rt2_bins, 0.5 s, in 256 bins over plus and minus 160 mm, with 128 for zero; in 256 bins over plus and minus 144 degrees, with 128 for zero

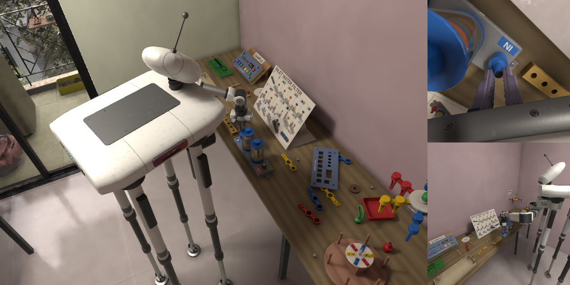R 578 106 96, 1 1 -100, -55 83 0, 15. Base. Camera -323 -890 1334, 41 58 -70, 76 -65 -10

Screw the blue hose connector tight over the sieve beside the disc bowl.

0 128 128 128 129 129 75 237 128 128 128
